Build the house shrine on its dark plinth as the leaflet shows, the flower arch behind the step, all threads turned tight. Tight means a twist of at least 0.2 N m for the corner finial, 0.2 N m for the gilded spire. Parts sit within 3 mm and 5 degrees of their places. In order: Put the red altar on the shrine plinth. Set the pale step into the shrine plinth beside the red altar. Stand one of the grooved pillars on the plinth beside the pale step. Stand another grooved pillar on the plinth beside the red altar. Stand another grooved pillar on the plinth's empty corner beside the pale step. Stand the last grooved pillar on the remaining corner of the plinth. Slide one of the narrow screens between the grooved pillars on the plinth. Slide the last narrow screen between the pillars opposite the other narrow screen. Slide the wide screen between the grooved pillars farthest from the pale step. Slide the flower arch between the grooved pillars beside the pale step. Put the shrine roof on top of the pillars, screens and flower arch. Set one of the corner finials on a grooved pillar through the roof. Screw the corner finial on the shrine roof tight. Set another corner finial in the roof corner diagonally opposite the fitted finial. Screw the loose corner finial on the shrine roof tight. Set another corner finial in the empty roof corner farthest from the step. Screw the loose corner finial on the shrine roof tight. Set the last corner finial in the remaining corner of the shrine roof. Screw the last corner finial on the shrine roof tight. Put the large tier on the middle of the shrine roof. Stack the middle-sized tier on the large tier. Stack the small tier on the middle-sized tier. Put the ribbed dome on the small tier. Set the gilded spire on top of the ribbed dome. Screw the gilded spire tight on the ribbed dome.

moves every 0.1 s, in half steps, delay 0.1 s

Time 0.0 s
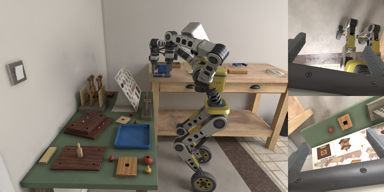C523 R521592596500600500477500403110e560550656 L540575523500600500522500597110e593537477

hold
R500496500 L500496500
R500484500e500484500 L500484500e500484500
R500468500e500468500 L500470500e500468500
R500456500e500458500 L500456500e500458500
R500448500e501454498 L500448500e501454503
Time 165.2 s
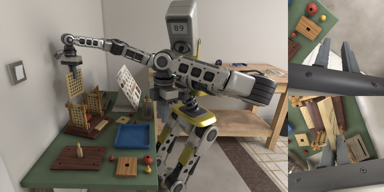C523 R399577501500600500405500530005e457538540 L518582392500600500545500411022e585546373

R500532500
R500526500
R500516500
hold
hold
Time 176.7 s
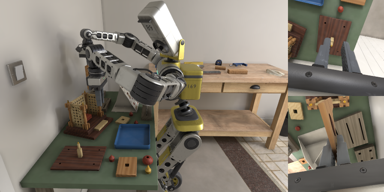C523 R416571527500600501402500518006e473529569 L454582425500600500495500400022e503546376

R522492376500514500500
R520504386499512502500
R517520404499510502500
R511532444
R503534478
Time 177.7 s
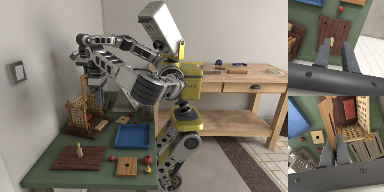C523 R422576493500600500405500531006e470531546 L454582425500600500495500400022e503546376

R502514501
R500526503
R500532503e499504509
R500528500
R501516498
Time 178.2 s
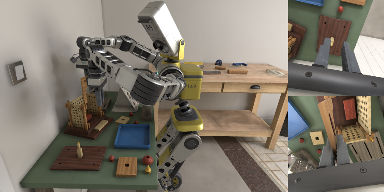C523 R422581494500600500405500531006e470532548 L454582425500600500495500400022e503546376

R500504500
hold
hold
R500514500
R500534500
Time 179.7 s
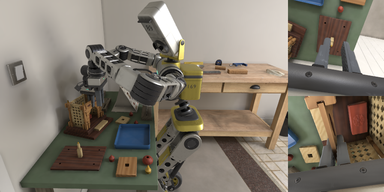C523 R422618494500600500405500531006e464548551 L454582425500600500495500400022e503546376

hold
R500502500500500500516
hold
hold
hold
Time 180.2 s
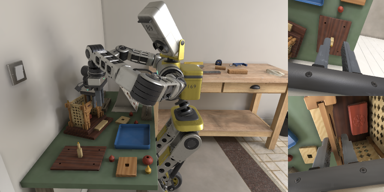C523 R422618494500600500405500531022e464548551 L454582425500600500495500400022e503546376

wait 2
R500484500 L493512500
R500464500 L481526499500500500526
R499432502e510462500 L464548499
R503410510 L450568498500498500500
R517410539 L440584499
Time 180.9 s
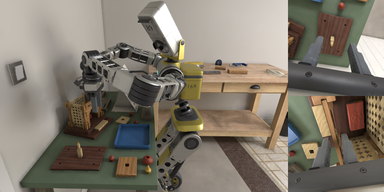C523 R422608494499600500405499531022e465544551 L449589424500600500496500400048e501547376

R531426574 L435590498500498500500
R538442596 L433592501
R543452605 L432592498
R544458607 L435588498500498503500e459520527
R545460609 L442578498
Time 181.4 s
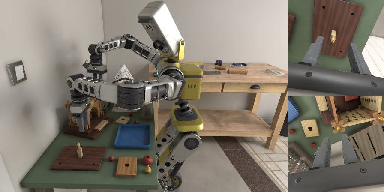C523 R432589518499600499405499531022e475531577 L429615424501600500498500400048e488554383

R547462610e560486595 L458556500
R547466610e567492589 L474536499
R546474611 L487516501
R546484614
R548492615
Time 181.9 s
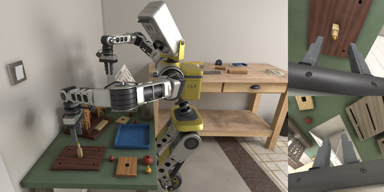C523 R445581548499600499405499531022e493531602 L423624424500600500498500400048e484557387

R548498615
R545500609e575538563
R540502599
R531502574
R520502548
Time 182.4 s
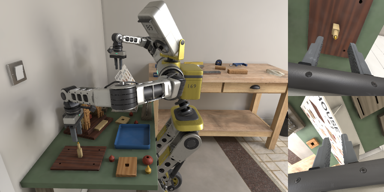C523 R456581574499600499405499531022e512542618 L423624424500600500498500400048e484557386

R508502523
R503502507501500498500
hold
R500500500
L500502500
L499516502500498500500
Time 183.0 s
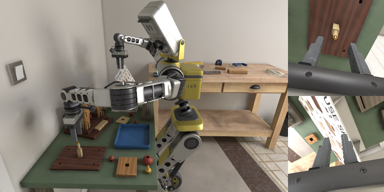C523 R457581577500600500405500531022e513543619 L423624424500600500498500400048e484557386

L497536500
L497558500
L499572502
L500578500
L500576500500500500500
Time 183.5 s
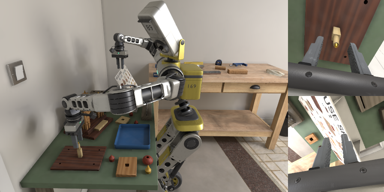C523 R457581577500600500405500531022e513543619 L423635424500600500499500400048e482562388

L500562500
L500544500
L500524500
hold
hold
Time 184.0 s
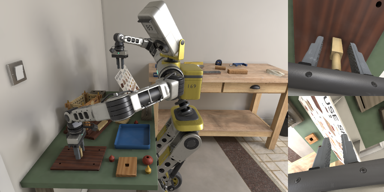C523 R457581577500600500405500531022e513543619 L423650424500600500499500400048e480568390

hold
L500500500500500500460
L500500500500500500460
L500500500500500500464
hold
hold
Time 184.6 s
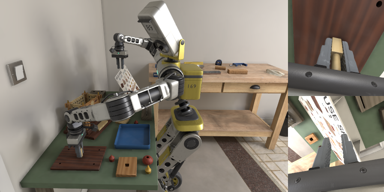C523 R457581577500600500405500531022e513543619 L423650424500600500499500400018e480568390

hold
L499482502
L499458504500498500500
L494422518500490500500
L494392533500484500500e495450507
L491376543500480500500e494440513
L492374549500476500500
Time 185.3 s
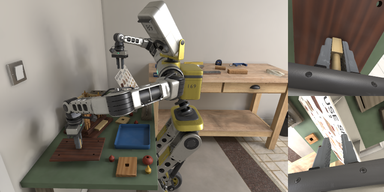C523 R457581577500600500405500531022e513543619 L422635428500600500505500400018e480562390

L490376552500474500500
L490376552500476500500
L490378552500476500500
L491386555500474500500
L489418571500466500500
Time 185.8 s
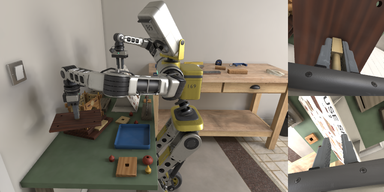C523 R457581577500600500405500531022e513543619 L419599443500600500530500405018e475545400

L486454588499458502500
L482480608499448502500e466476586
L479490623500440500500e463484604
L478494631500436500500e468488617
L479496633500436503500e475496622
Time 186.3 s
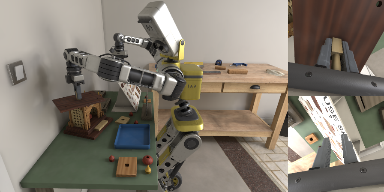C523 R457581577500600500405500531022e513543619 L415590470501600500570499429018e466540425

L479496625500438503500
L482500612502444501500
L487514574500462500500
L494526533499482502500
L497520508
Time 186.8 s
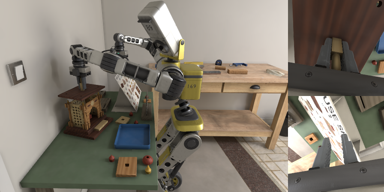C523 R457581577500600500405500531022e513543619 L411592498500600500595499468018e464543450

hold
hold
hold
hold
hold
L500498497
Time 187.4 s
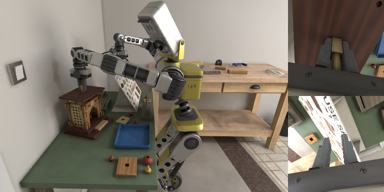C523 R457581577500600500405500531022e513543619 L410594498500600500595500469018e464544450

hold
hold
hold
L502508501501500498500
L503520500
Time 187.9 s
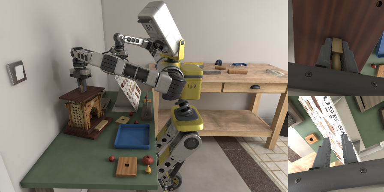C523 R457581577500600500405500531022e513543619 L410594498500600500595500469018e464544450

L501526498
L500522500
L502512501
hold
L500498500
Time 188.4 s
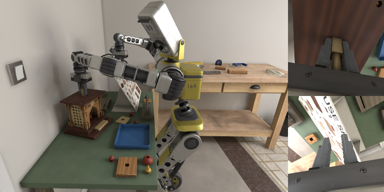C523 R457581577500600500405500531022e513543619 L410599498500600500595500469018e463546448

hold
L500500500
L500508500
L500518500
L500514500
L501504498502500501500
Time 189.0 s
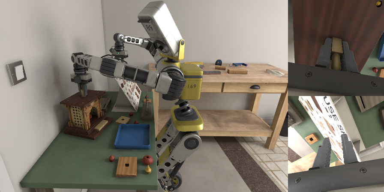C523 R457581577500600500405500531022e513543619 L410602498500600500595500469018e463547448

hold
hold
L499502502500500500516
hold
L500502500
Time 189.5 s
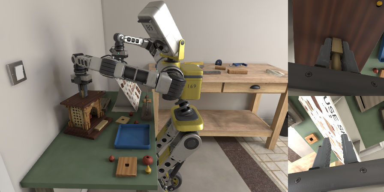C523 R457581577500600500405500531022e513543619 L410602498500600500595500469032e463547448

hold
hold
hold
L500484500
L500464500
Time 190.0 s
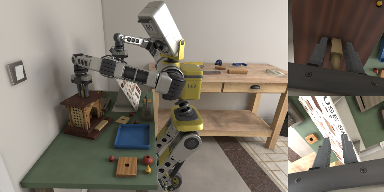C523 R457581577500600500405500531022e513543619 L411602498500600500595500469034e463547448

L500434500
L501410498
L509398487
L520408468
L532444442
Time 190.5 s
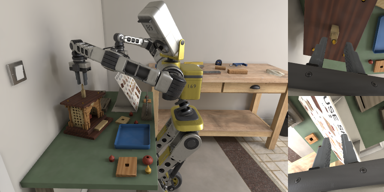C523 R457581577500600500405500531022e513543619 L413579494500600500595500469034e466537447

L543480423
L553500408
L561506401
L562510396e543492378
L563510395
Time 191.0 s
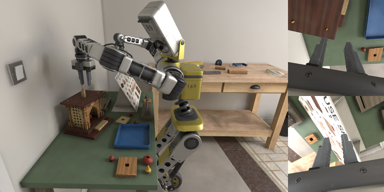C523 R457581577500600500405500531022e513544619 L427577470499600501595501469034e473531415

L563510395
L563510395
L563512395
L564512393
L561510396498500499500
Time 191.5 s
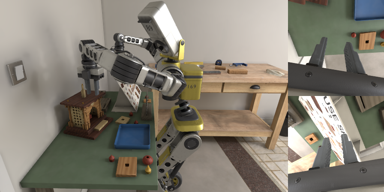C523 R457581577500600500405500531022e513544619 L444580442499600501595501469034e490536388

L557510403
L545508424
L532506449
L517504473
L505502489
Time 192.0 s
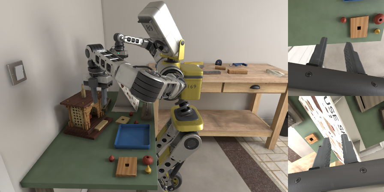C523 R457581577500600500405500531022e513544619 L454581425499600501595501469034e504544376

hold
hold
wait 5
B499500499
B494500492
L502500501 B484500478
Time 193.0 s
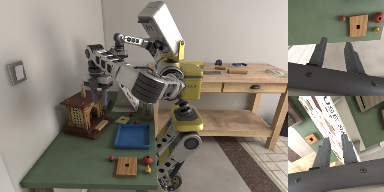C523 R457581577500600500405500531022e515544619 L454582425500600500595500468034e504544376

L503500502 B473501463
R505498503 L503498502 B463502450
B456502440
L500500500 B451503432
R502500501 L501500503 B448503428
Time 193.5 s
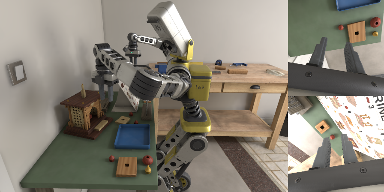C523 R490581590500600500412500547022e559544621 L461582440500600500588500453034e502544385

B446504427
B448504428
B452503433
B458502442
R498500500 L498500500 B466502453
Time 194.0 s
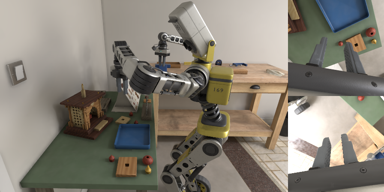C523 R545581598500600500427500568022e617544610 L477582461500600500573500431034e501544396

B476501465
B486500480
R496502502 L496502500
R496502500 L498502498e504494496
hold
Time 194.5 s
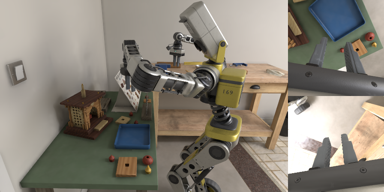C523 R563581597500600500433500574022e632544605 L483582467500600500566500425034e502544399

hold
hold
R490510503500496500500
R475524506500490500524
R457546512500482500500
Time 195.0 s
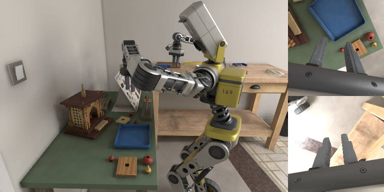C523 R561582597500600500432500573024e630543605 L483582467500600500566500425034e502543399

R438564516500474500500
R426578519500468500500
R420584521500466502500
R420586523500464502500e424510501
R418584522500464502500
